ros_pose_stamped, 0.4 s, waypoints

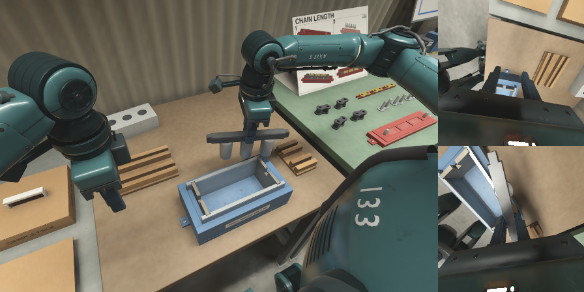R 420 -62 186, 0 0 -100, 92 -40 0, 20. L 377 258 230, 0 1 -100, 100 -7 0, 44. Base. Camera 107 212 572, 59 -36 -72, -50 -87 2
right_pose: {position: {x: 0.4197, y: -0.0616, z: 0.1855}, orientation: {x: -0.836, y: -0.549, z: -0.002, w: 0.000}}
right_gripper: {position: 0.0199}
left_pose: {position: {x: 0.3769, y: 0.2581, z: 0.2298}, orientation: {x: -0.731, y: -0.682, z: -0.003, w: 0.004}}
left_gripper: {position: 0.0439}
base: {forward: 0.0000, left: 0.0000, turn_left: 0.000}

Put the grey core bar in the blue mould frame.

right_pose: {position: {x: 0.3681, y: -0.0010, z: 0.1721}, orientation: {x: -0.742, y: -0.671, z: -0.002, w: 0.001}}
right_gripper: {position: 0.0000}
left_pose: {position: {x: 0.3757, y: 0.2586, z: 0.2299}, orientation: {x: -0.731, y: -0.682, z: -0.003, w: 0.004}}
base: {forward: 0.0001, left: 0.0001, turn_left: 0.000}
